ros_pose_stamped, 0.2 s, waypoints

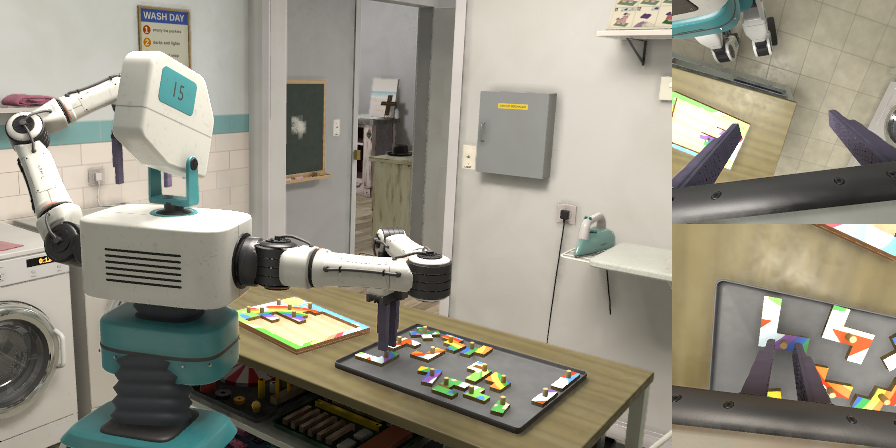R 325 -427 50, 0 0 -100, 93 -37 0, 26. L 356 236 406, 0 0 -100, 0 100 0, 128. Base. Camera -1274 -708 697, 95 25 -21, 26 -97 2
right_pose: {position: {x: 0.3254, y: -0.4270, z: 0.0498}, orientation: {x: -0.829, y: -0.559, z: 0.001, w: 0.001}}
right_gripper: {position: 0.0263}
left_pose: {position: {x: 0.3560, y: 0.2358, z: 0.4056}, orientation: {x: 0.000, y: -1.000, z: 0.000, w: 0.000}}
left_gripper: {position: 0.1280}
base: {forward: 0.0000, left: 0.0000, turn_left: 0.000}

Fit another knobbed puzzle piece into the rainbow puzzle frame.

right_pose: {position: {x: 0.3254, y: -0.4270, z: 0.0338}, orientation: {x: -0.829, y: -0.560, z: 0.002, w: 0.000}}
left_pose: {position: {x: 0.3567, y: 0.2354, z: 0.4057}, orientation: {x: 0.000, y: -1.000, z: 0.000, w: 0.001}}
base: {forward: -0.0004, left: 0.0000, turn_left: -0.001}
